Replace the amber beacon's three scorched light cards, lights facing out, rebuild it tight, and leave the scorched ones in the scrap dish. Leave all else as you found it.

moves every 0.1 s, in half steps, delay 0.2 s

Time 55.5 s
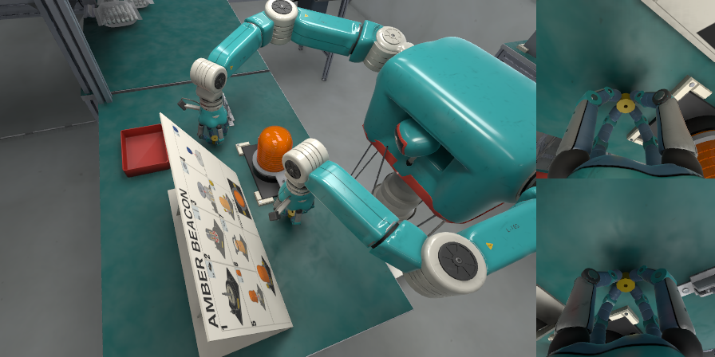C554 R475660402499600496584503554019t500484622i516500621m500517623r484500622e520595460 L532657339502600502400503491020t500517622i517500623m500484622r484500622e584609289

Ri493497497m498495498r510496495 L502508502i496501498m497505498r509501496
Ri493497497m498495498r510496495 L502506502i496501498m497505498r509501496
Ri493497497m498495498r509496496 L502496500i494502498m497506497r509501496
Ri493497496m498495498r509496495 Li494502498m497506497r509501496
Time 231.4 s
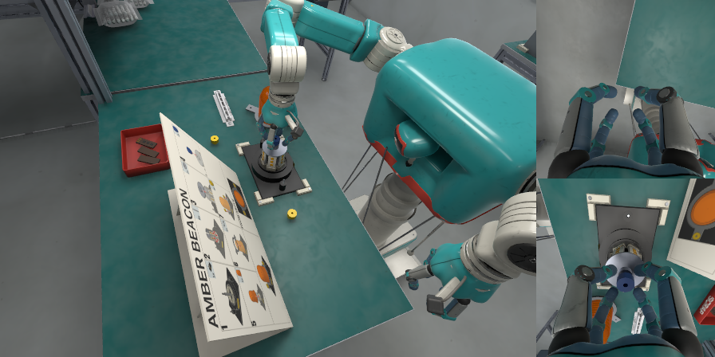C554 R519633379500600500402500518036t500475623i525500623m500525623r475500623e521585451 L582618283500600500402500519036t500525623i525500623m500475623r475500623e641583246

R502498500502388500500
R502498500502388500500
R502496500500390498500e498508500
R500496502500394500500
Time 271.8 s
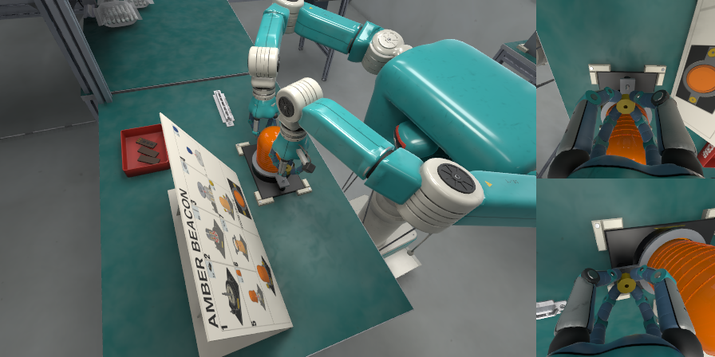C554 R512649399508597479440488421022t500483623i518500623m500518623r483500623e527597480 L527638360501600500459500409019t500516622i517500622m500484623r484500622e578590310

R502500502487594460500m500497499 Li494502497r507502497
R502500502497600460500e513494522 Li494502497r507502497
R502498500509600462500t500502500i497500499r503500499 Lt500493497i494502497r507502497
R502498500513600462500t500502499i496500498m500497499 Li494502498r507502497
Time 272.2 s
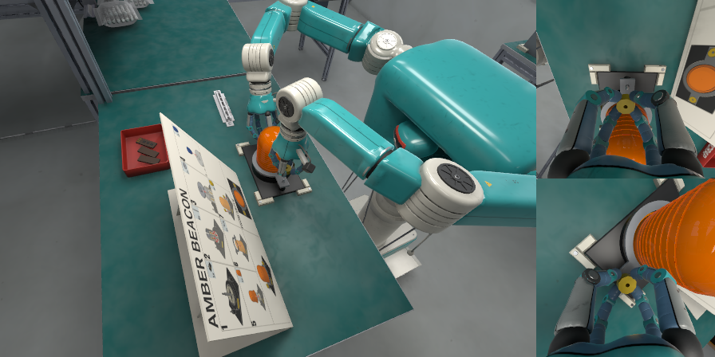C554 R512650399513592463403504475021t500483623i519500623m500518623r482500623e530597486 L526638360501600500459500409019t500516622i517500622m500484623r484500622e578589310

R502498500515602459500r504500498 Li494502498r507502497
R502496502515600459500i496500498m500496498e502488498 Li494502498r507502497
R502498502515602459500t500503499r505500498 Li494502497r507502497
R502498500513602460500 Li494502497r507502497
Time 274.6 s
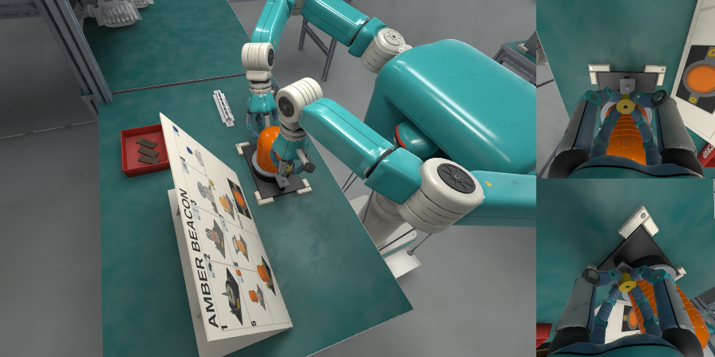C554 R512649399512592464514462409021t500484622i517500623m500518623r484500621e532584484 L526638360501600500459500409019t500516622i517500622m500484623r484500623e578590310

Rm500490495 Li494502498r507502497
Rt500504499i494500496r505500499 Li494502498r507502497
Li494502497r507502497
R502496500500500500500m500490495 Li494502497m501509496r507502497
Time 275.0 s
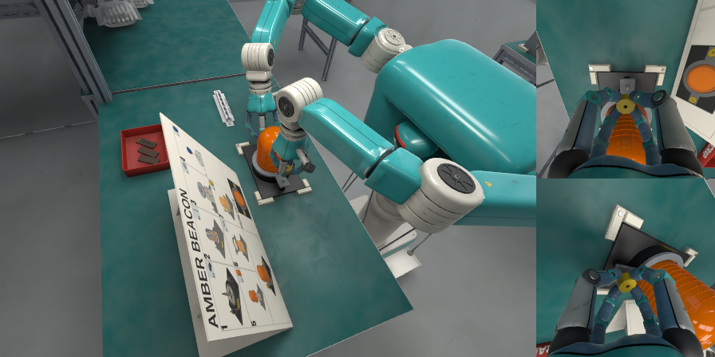C554 R512649399512592464496464407021t500483623i517500623m500518623r484500621e532584484 L526638360501600500459500409019t500516623i517500622m500484623r484500623e578590310

Rm500489495 Li494502497m501509496r507502497
R502498500r505500499 Li494502498m501509496r507502497
Rm500489494 Li494502498m501509496r507502497
Rt500502499i496500497m500491495r503500500 Li494502498m501509496r507502497
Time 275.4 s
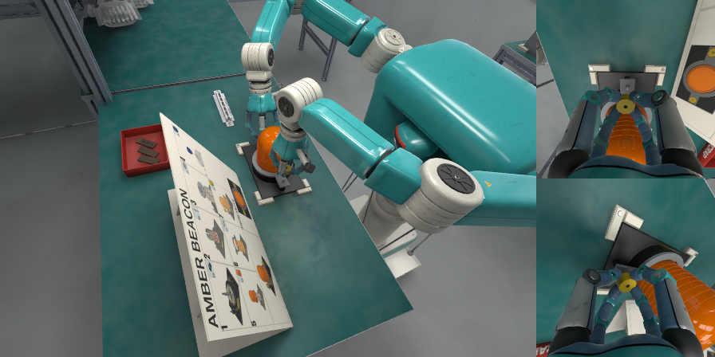C554 R512649399512593464496465407021t500483623i517500622m500518623r484500622e532583484 L526638360501600500459500409019t500516622i517500622m500484623r484500623e578590311

R502498500496496500500t500495499i502500498m500497495r496500500 Li494502497m501509496r507502497
R504500500490492500500t500494499i504500499m500499496r494500501 Li494502497m501509496r507502497
R502500500488488500500t500493499i506500499m500500496r492500500 Li494502497m501509496r507502497
R502496502488484502500t500495500i506500501m500501498r493500500 Li494502498m501509496r507502497
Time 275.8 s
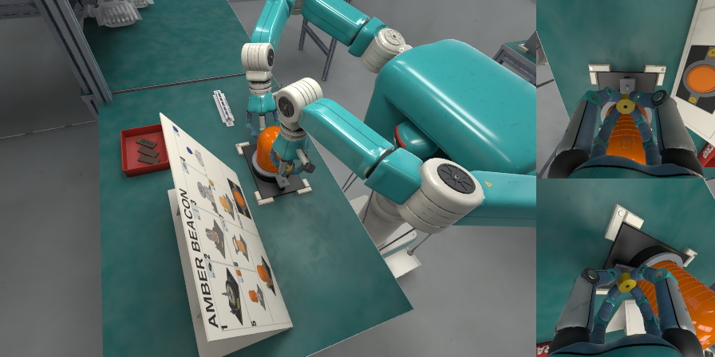C554 R512650399513592462498462408025t500480622i519500620m500518621r481500622e532584485 L526638360501600500459500409019t500516622i517500622m500484623r484500623e578590310

R502496502488474510500t500497501i504500503m500502500r496500501 Li494502498m501509496r507502497
R502498502487462516500t500499501m500503501r498500501 Li494502498m501509496r507502497
R500498502485440527500m500504503 Li494502497m501509496r507502497
R500498502483420539500m500504503 Li494502497m501509496r507502497
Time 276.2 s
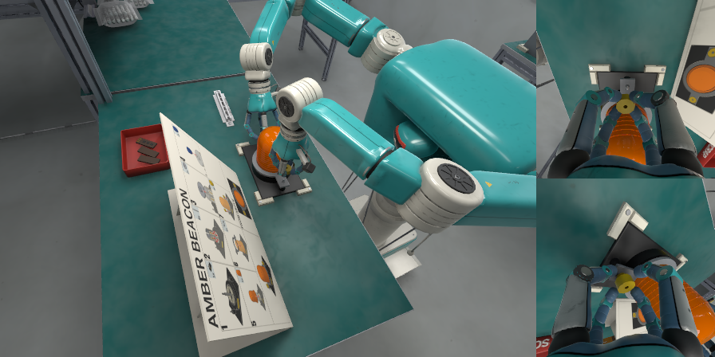C554 R512650399515589457519455413032t500475623i525500623m500520620r475500623e533586487 L527638360501600500459500409019t500516622i517500622m500484623r484500623e578590310

R500496500484408547500 Li494502497m501509496r507502497
R502496500482400551500m500502501 Li494502498m501509496r507502497
R502496500482396551500 Li494502498m501509496r507502497
R502498502482396553500e500506502 Li494502498m501509496r507502497
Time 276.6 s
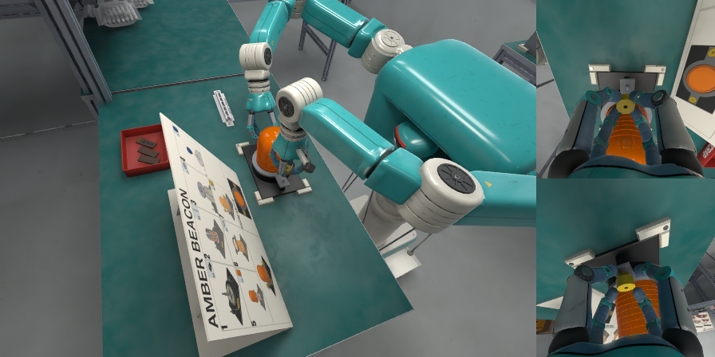C554 R512649399515588456579462452036t500475623i524500623m500524623r475500623e532589488 L527638360501600500459500409019t500516622i517500622m500484623r484500623e578590310

R502498502482396553500 Li494502497m501509496r507502497
R502498500482396553500 Li494502497m501509496r507502497
R502498500482394551500 Li494502497m501509496r507502497
R502496500482394551500 Li494502498m501509496r507502497
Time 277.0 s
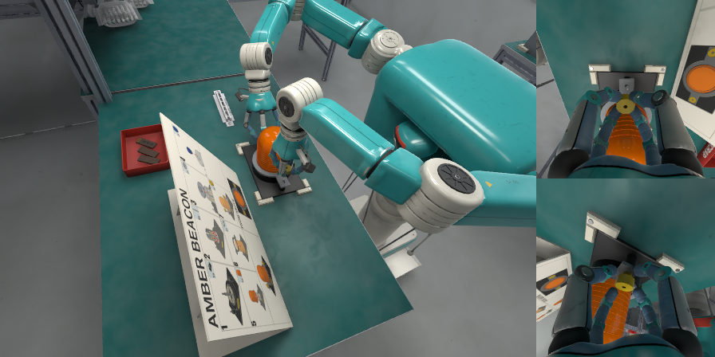C554 R512650399515589456596497526036t500475623i525500623m500525623r475500623e532591488 L527638360501600500459500409019t500516622i517500622m500484623r484500623e578590310

R500496500480396553500 Li494502498m501509496r507502497
R500498502480396553500e500510502 Li494502498m501509496r507502497
R502498500480394553500 Li494502497m501509496r507502497
R502496500482396553500 Li494502497m501509496r507502497
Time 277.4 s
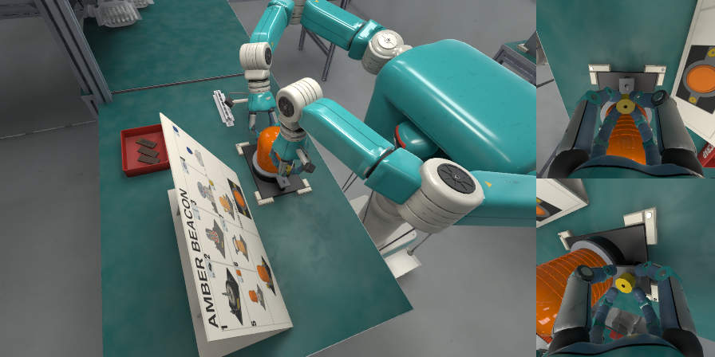C554 R512650399515588456545534583036t500475623i525500624m500525623r475500623e532594489 L527638360501600500459500409019t500516622i517500622m500484623r484500623e578590310

R502498502482396553500 Li494502497m501509496r507502497
R502498502482396551500e500508502 Li494502497m501509496r507502496
R502498500482394551500 Li494502498m501509496r507502497
R500496500482394553500 Li494502498m501509496r507502497
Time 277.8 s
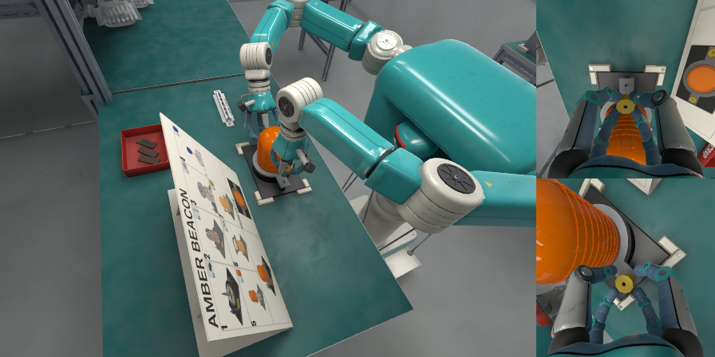C554 R512650399515588455462547580036t500475623i525500624m500525623r475500623e532596489 L527638360501600500459500409019t500516622i517500622m500484623r484500623e578590310

R500496500480396553500 Li494502498m501509496r507502497
R502496500480396553500 Li494502497m501509496r507502497
R502498500482396553500e498510498 Li494502497m501509496r507502497
R502498500482396553500 Li494502497m501509496r507502497
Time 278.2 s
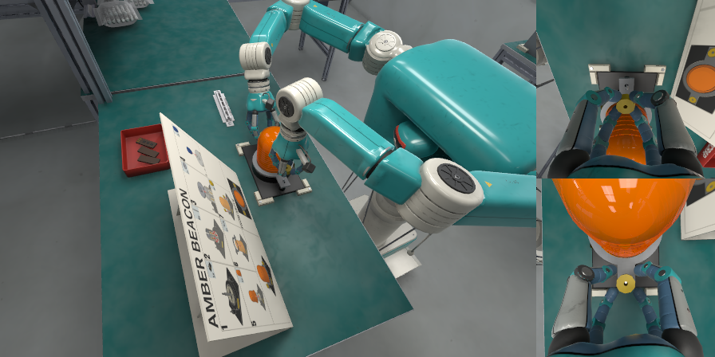C554 R512649399515588455405526519037t500475623i525500624m500525623r475500623e532599490 L527638360501600500459500409019t500516622i517500622m500484623r484500623e578590310

R500496500482396551500 Li494502498m501509496r507502497
R502498502482396551500 Li494502498m501509496r507502497
R502498502486410545500e500508502 Li494502498m501509496r507502497
R502498500489430536500 Li494502497m501509496r507502497
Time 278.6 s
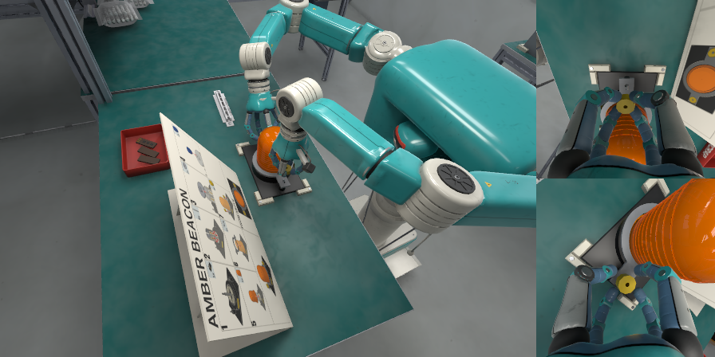C554 R512650399516588455417487446037t500475623i525500624m500525623r475500623e532602489 L527638360501600500459500409019t500516622i517500622m500484623r484500623e578590310

R500496500493458520500 Li494502497m501509496r507502497
R502498500496484508500 Li494502497m501509496r507502497
Li494502498m501509496r507502497
Li494502498m501509496r507502497
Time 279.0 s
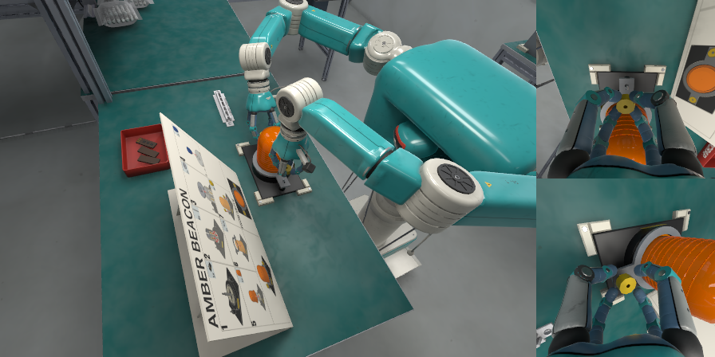C554 R512650399516588456444471423037t500475623i525500624m500525623r475500623e532603489 L526638360501600500459500409019t500516622i517500622m500484623r484500623e578590310

Li494502498m501509496r507502497
Li494502497m501509496r507502497
Li494502497m501509496r507502497
Li494502497m501509496r507502497
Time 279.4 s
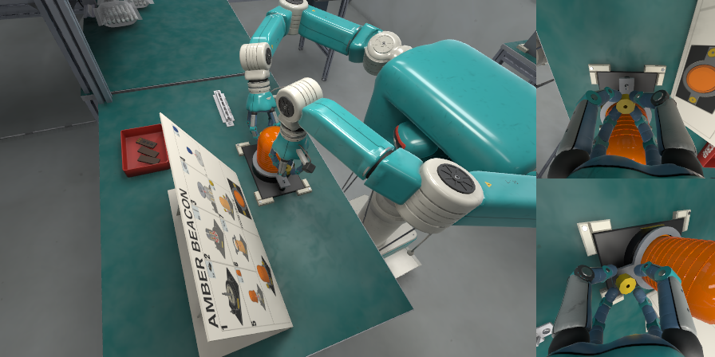C554 R512650399515588456443471423037t500475623i525500624m500525623r475500623e532603489 L526638360501600500459500409019t500516622i517500622m500484623r484500623e578590310

Rr501500499 Li494502497m501509496r507502497
Li494502498m501509496r507502497
Rt500502500i497500499m500498500r503500499 Li494502498m501509496r507502497
R502496502504504498500t500505500i494500499m500496500r504500500 Li494502498m501509496r507502497
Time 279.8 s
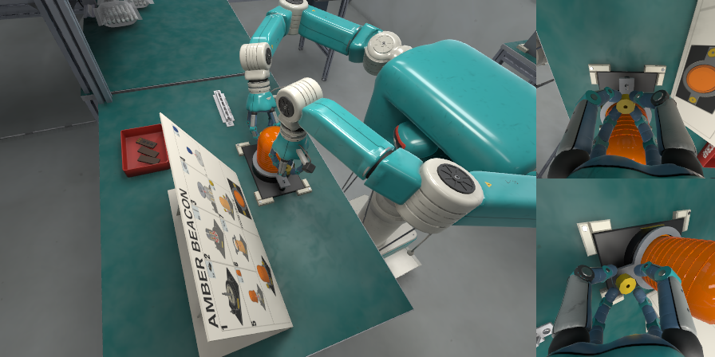C554 R512650399515588456443471423037t500475623i525500624m500525623r475500623e532603489 L526638360501600500459500409019t500516622i517500622m500484623r484500623e578590310

R502496502508510498500i494500500m500496500r499500500 Li494502497m501509496r507502497
R502496500510516496500t500505500m500496500 Li494502497m501509496r507502497
R502496500510522492500m500496500r498500500 Li494502497m501509496r507502497
R500496502512536488500t500503499i496500498m500496499r506500499 Li494502498m501509496r507502497
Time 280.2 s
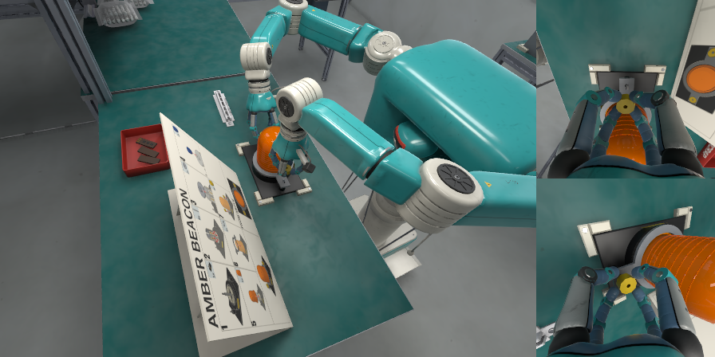C554 R512649399514590459438476426028t500480623i519500623m500521623r476500623e531602488 L527638360501600500459500409019t500516622i517500622m500484623r484500623e578590310

R500496502515552481500t500504498i493500497m500493498r510500498 Li494502498m501509496r507502497
R502496500517574471500e498484496 Li494502498m501509496r507502497
R500498500515594463500t500503499i493500497m500494498r506500498 Li494502497m501509496r507502497
R500498502515604459500 Li494502497m501509496r507502497
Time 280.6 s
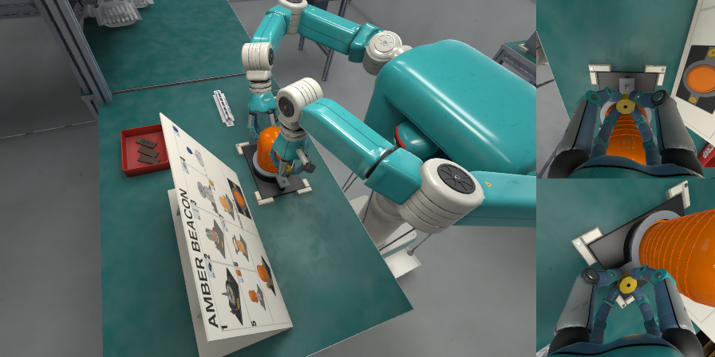C554 R512649399513592463412494453021t500484622i518500623m500518622r482500622e530600487 L527638360501600500459500409019t500516622i517500622m500484623r484500623e578590310

R500498502515606457500m500496498 Li494502497m501509496r507502497
R500498502515608457500r503500499 Li494502497m501509496r507502497
R502498504515608457500m500497499 Li494502498m501509496r507502497
R502498504515608457500t500504498m500499500e502484500 Li494502498m501509496r507502497e500498500
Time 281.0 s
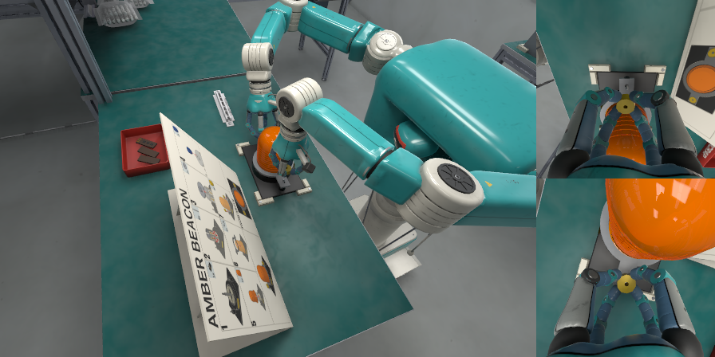C554 R512649399513592463407524528020t500483623i518500623m500517621r482500622e530598487 L526638360501600500459500409019t500516622i517500622m500484623r484500623e578590311

R502498502515608457500 Li494502498m501509496r507502497
R502498502515608457500i494499498r501499500 Li494502497m501509496r507502497
R502498502514606455500 Li494502497m501509496r507502497
R502498502514606455500i496499498r502499499 Li494502497m501509496r507502497
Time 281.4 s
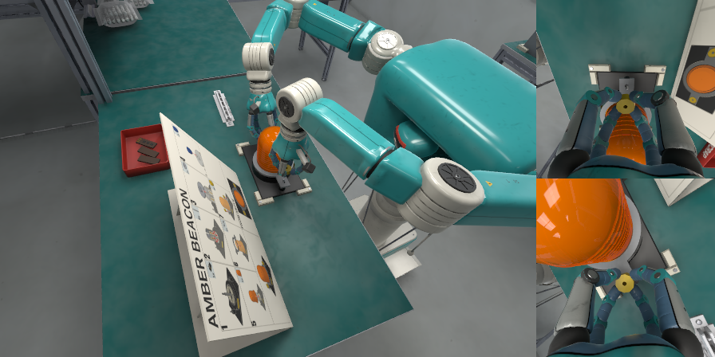C554 R512649399512592463466539586021t500482623i517500622m500517621r483500622e531595487 L527638360501600500459500409019t500516622i517500622m500484623r484500623e578589311

R502498502515608457500i496499499r502499499 Li494502498m501509496r507502497
R502498502515608457500t500506497i497499499r502499499e502484498 Li494502498m501509496r507502497
R502498502515606457500i498498500r503498499 Li494502498m501509496r507502497
R502498502515606457500i497498499r504498498 Li494502497m501509496r507502497
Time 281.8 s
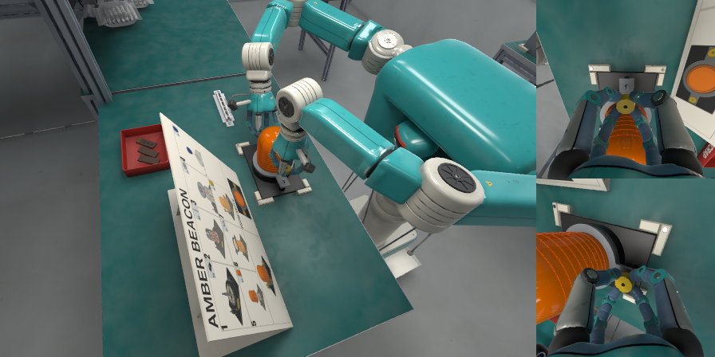C554 R512649399512592463548527583022t500482623i516500622m500517622r482500622e531593487 L526638360501600500459500409019t500516622i517500622m500484623r484500623e578589311

R504500502515606457500i497498500r505498498 Li494502497m501509496r507502497
R504500502515608457500i497498500r505498498 Li494502497m501509496r507502497
R504500500517606457500i498498499r506498497 Li494502497m501509496r507502497
R502500500514606455500t500503499i498498500r506498497e500486494 Li494502498m501509496r507502497
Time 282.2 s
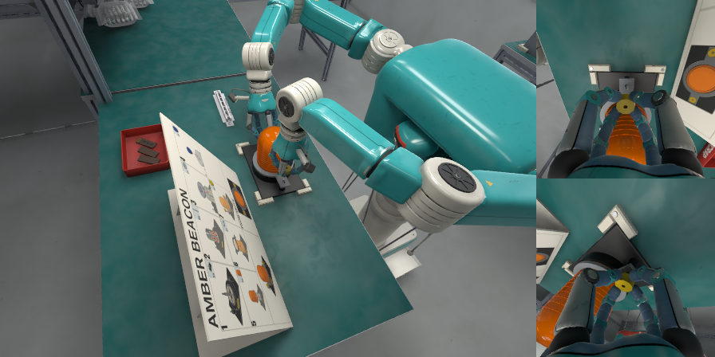C554 R512649399512592463597497524020t500484622i516500622m500517622r481500623e531591486 L526638360501600500459500409019t500516622i517500622m500484623r484500623e578589311

R502500500514606455500i498498499r507498497 Li494502498m501509496r507502497
R502498500515606457500i497498499r506498497 Li494502498m501509496r507502497
R504500500515606457500i497498499r506498497 Li494502497m501509496r507502497
R504498500515608457500i497499499m499496498r505499498 Li494502497m501509496r507502497
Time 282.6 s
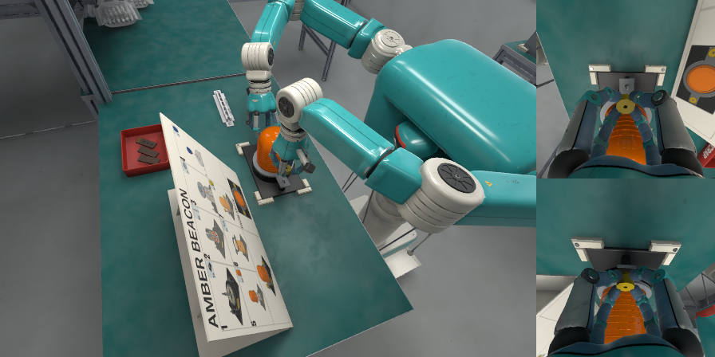C554 R512649399513592463580469448021t500485621i516500622m500519623r482500622e531589486 L527638360501600500459500409019t500516622i517500622m500484623r484500623e578589311

R502498500515606457500i497499499m499495498r504499498 Li494502497m501509496r507502497
R502500500513590464500i497499499r504499499 Li494502497m501509496r507502497
R502500500511572470500 Li494502498m501509496r507502497
R502498500505544482500 Li494502498m501509496r507502497
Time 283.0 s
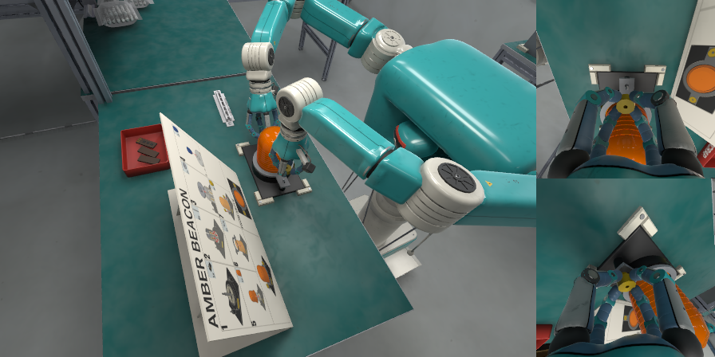C554 R512649399513592463512462408021t500485621i516500622m500519623r483500621e531587485 L527638360501600500459500409019t500516622i517500622m500484623r484500623e578589311

Li494502498m501509496r507502497
Li494502497m501509496r507502497
R502498500500500500500i498499499m500496498r500499500 Li494502497m501509496r507502497
Rt500501500i498499499r500499500 Li494502497m501509496r507502497
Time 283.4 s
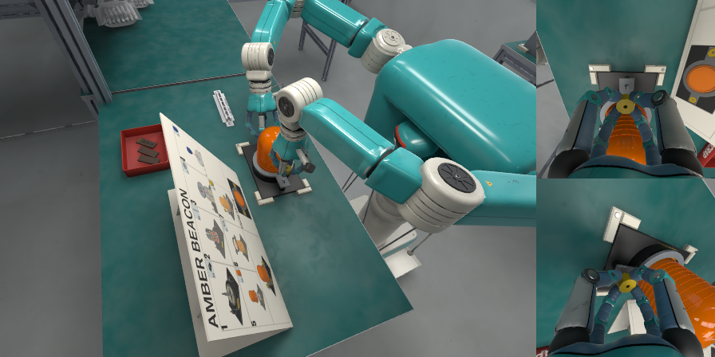C554 R512649399513592463491464407021t500485621i517500623m500519623r483500621e532587485 L527638360501600500459500409019t500516622i517500622m500484623r484500623e578589311

Ri498499499r501499500 Li494502498m501509496r507502497
R502500500498496500500i499500500m500498500r501500500 Li494502498m501509496r507502497
R500500500494494500500t500499500i501500500m500501500r501500500 Li494502498m501509496r507502497
R500498502490490502500t500498500i502500500m500502500r499500500 Li494502497m501509496r507502497
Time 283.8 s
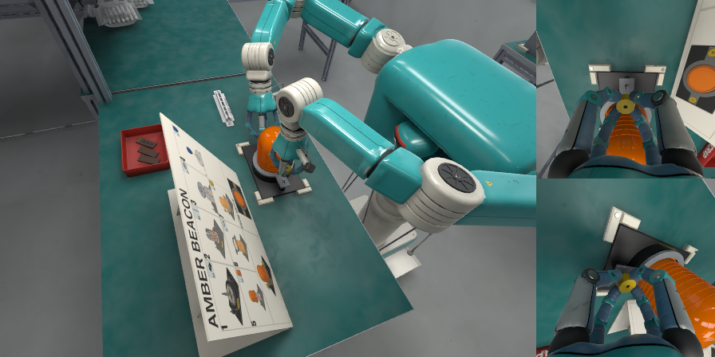C554 R512649399513592463492464407022t500484622i517500623m500520623r482500621e531587485 L527638360501600500459500409019t500516622i517500622m500484623r484500623e578589311

R502498500488484504500t500497500i503500500m500503500r497500500 Li494502497m501509496r507502497
R502498500488472510500t500496500i504500500m500504500r496500500 Li494502497m501509496r507502497
R500498502487460516500m500503500e504502508 Li494502497m501509496r507502497
R500496502485440527500t500497500i504500500 Li494502498m501509496r507502497
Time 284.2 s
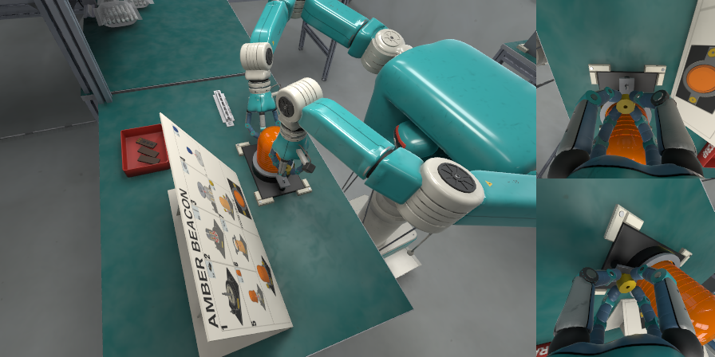C554 R512650399515590458505457410028t500481622i520500623m500523623r480500621e532588487 L526638360501600500459500409019t500516622i517500622m500484623r484500623e578589311

R500496500483422539500t500497501i504500500r498500501 Li494502498m501509496r507502497
R502498500484410545500t500497501r498500501 Li494502498m501509496r507502497
R502498500484406547500t500497501r498500501 Li494502497m501509496r507502497
R502496500484406547500r498500501 Li494502497m501509496r507502497
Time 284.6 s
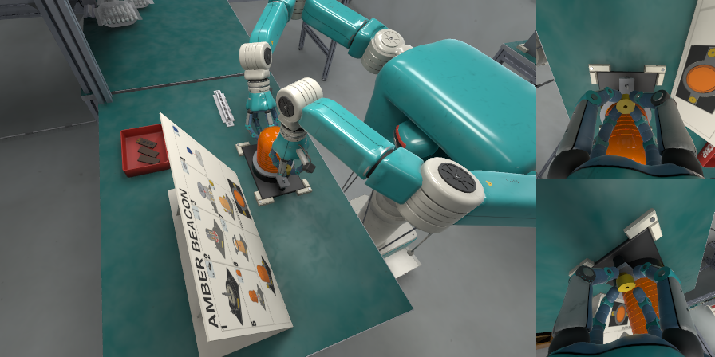C554 R512650399515588456560456433033t500478622i524500623m500524623r478500622e533590488 L526638360501600500459500409019t500516622i517500622m500484623r484500623e578589311

R502496502482406547500 Li494502497m501509496r507502497
R500498502482404549500 Li494502497m501509496r507502497
R500498502484404549500e500506502 Li494502498m501509496r507502497
R502498500484404549500 Li494502498m501509496r507502497
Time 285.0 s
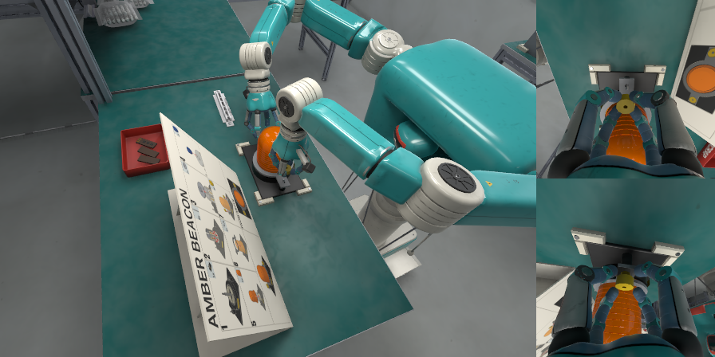C554 R512650399515588456598481496035t500476623i525500623m500524623r476500623e533593489 L527638360501600500459500409019t500516622i517500622m500484623r484500623e578589311

R502496500484404549500 Li494502498m501509496r507502497
R502498500484404549500 Li494502497m501509496r507502497
R502496500482404547500 Li494502497m501509496r507502497
R502498500482404547500r499500500e500504500 Li494502497m501509496r507502497
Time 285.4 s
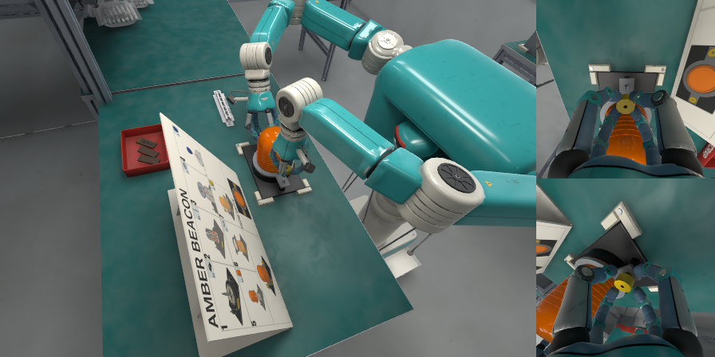C554 R512650399515589456577518561035t500476623i525500623m500524623r476500623e532594489 L527638360501600500459500409019t500516622i517500622m500484623r484500623e578589311

R502498502484404549500 Li494502498m501509496r507502497
R502496500484404549500 Li494502498m501509496r507502497
R502498500484404547500 Li494502498m501509496r507502497
R500498500482404547500 Li494502497m501509496r507502497
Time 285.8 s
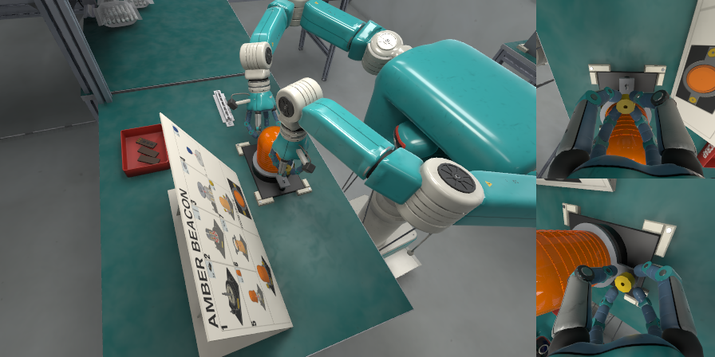C554 R512650399515588456509543590035t500476623i525500623m500524623r475500623e532596489 L527638360501600500459500409019t500516622i517500622m500484623r484500623e578589311

R500496502482404549500 Li494502497m501509496r507502497
R502496502484404549500 Li494502497m501509496r507502497
R502496500484404549500 Li494502497m501509496r507502497
R500498500484406547500 Li494502498m501509496r507502497
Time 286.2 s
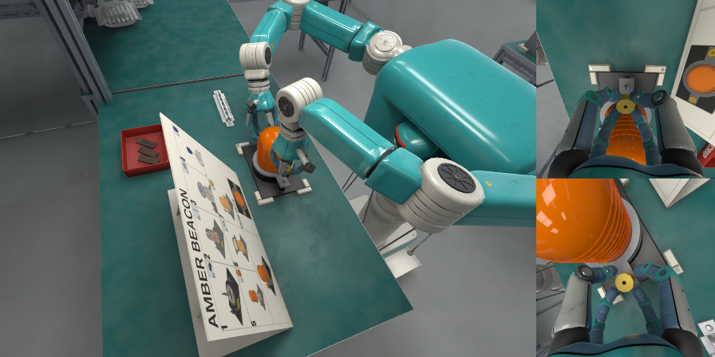C554 R512649399515588455435543563035t500476623i525500623m500524623r475500623e532599490 L527638360501600500459500409019t500516622i517500622m500484623r484500623e578589310

R500498502484404547500e500508502 Li494502498m501509496r507502497
R502498500484404547500 Li494502498m501509496r507502497
R502496500482404549500 Li494502497m501509496r507502497
R502498500482404549500 Li494502497m501509496r507502497
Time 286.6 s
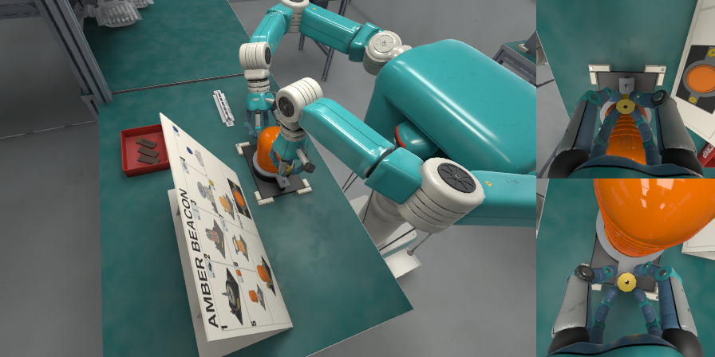C554 R512650399516588456401517499035t500476623i525500623m500524623r475500623e532601490 L527638360501600500459500409019t500516622i517500622m500484623r484500623e578589311

R502498502484404547500 Li494502497m501509496r507502497
R502498500485416541500e498508498 Li494502497m501509496r507502497
R500496500489434534500 Li494502498m501509496r507502497
R502496500493460520500 Li494502498m501509496r507502497
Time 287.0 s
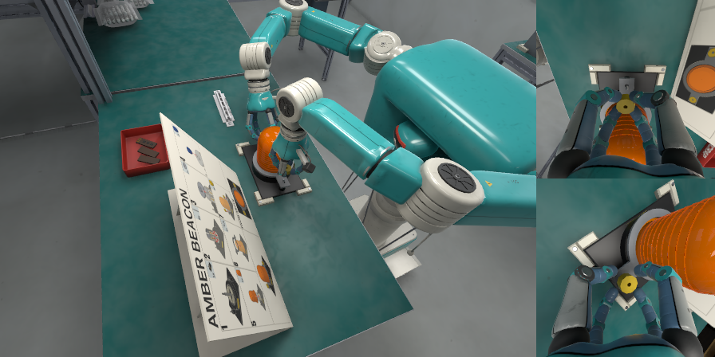C554 R512650399516588455425482437035t500476623i525500623m500524623r475500623e532604490 L526639360501600500459500409019t500516622i517500622m500484623r484500623e578590311

R502496500496484508500 Li494502498m501509496r507502497
Li494502497m502509496r507502497
Li494502497m502509496r507502497
Rt500502500i498500500m500498500r502500500 Li494502497m502509496r507502497
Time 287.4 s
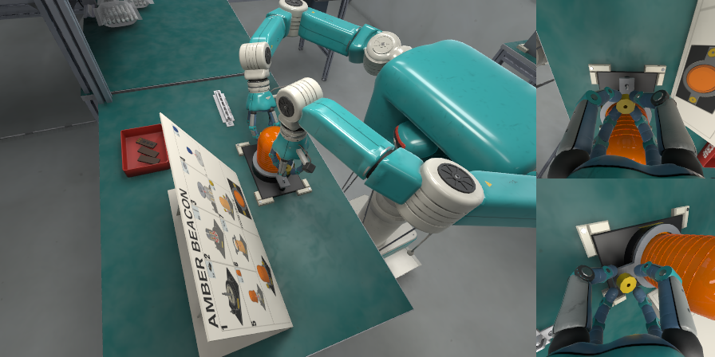C554 R512650399516588455439473425035t500476623i525500623m500524623r475500623e532604490 L527638360501600500459500409019t500516622i517500622m500484623r484500623e578590311

R502498502504504500500t500504500i496500500m500495500r505500500 Li494502497m502509496r507502497
R502496500508510498500i496500500 Li494502498m502509496r507502497
R502496500510516496500t500504500i495500500m500495500r505500500 Li494502498m502509496r507502497
R502496500510522492500t500501500i498500500m500498500r502500500 Li494502498m502509496r507502497
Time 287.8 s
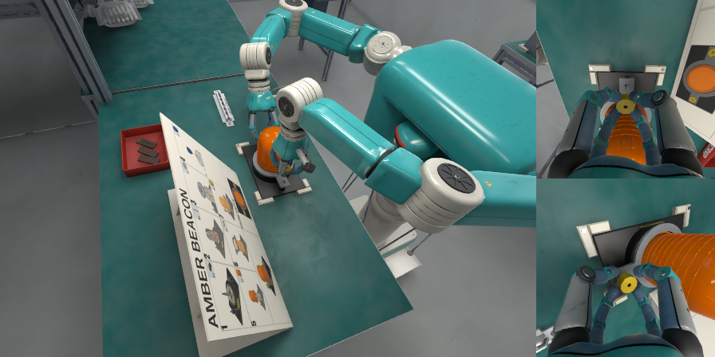C554 R512650399515589457436476427029t500479623i522500623m500521623r478500623e531604489 L527638360501600500459500409019t500516622i517500622m500484623r484500623e578590310

R502498500514536486500t500504498i493500497m500493497r507500497 Li494502497m502509496r507502497
R502498500515552481500t500504498m500493497 Li494502497m502509496r507502497
R500496500515574473500i494500497m500493497r506500497 Li494502497m502509496r507502497
R500496502515592463500t500501500i496500499m500495498r504500499e500484498 Li494502498m502509496r507502497
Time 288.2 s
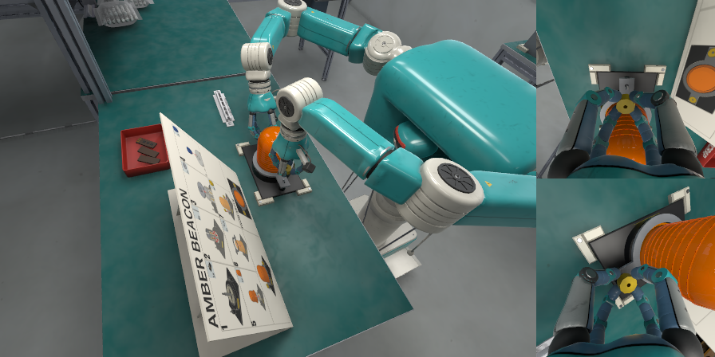C554 R512650399513592462418489444022t500483621i518500622m500518622r482500622e530603487 L526638360501600500459500409019t500516622i517500622m500484623r484500623e578590310

R500496502515602459500t500501500i495500498 Li494502498m502509496r507502497
R502498502515606457500t500502500i494500498r504500499 Li494502498m502509496r507502497
R502498502515606457500i495500498m500498499 Li494502497m502509496r507502497
R502498502515606457500t500502499m500499500r502500499 Li494502497m502509496r507502497
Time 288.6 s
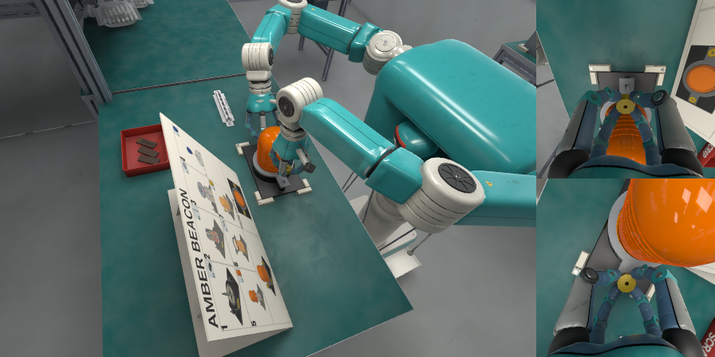C554 R512649399513592463403519513021t500482622i519500622m500516622r483500622e530600487 L527638360501600500459500409019t500516622i517500622m500484623r484500623e578589311

R502498502515606457500r502500499 Li494502497m502509496r507502497
R502498502515606457500i497500499m500500501r501500500e500484498 Li494502497m502509496r507502497
R502498500515606459500i497499499 Li494502498m502509496r507502497
R502498500515606459500t500504498i498499499 Li494502498m502509496r507502497
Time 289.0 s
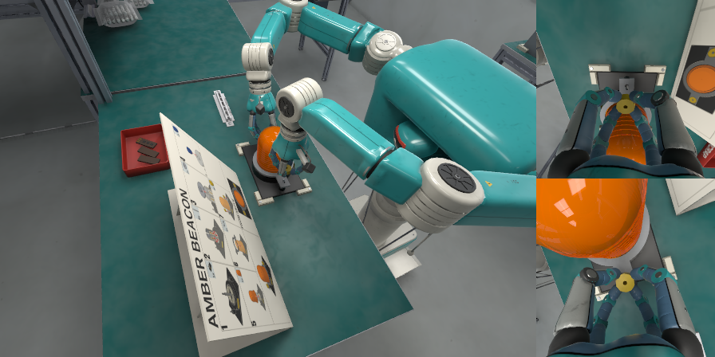C554 R512650399513592463450539577022t500481623i518500622m500517622r483500622e530598487 L526638360501600500459500409019t500516622i517500622m500484623r484500623e578589311

R502498502515606457500i498499499r501499499 Li494502498m502509496r507502497
R502498502515606457500i499499500m500498499r501499499 Li494502497m502509496r507502497
R500498502515606457500i499499500r502499499 Li494502497m502509496r507502497
R500498502515606457500t500504498i498499500m500497499r503499499 Li494502497m502509496r507502497
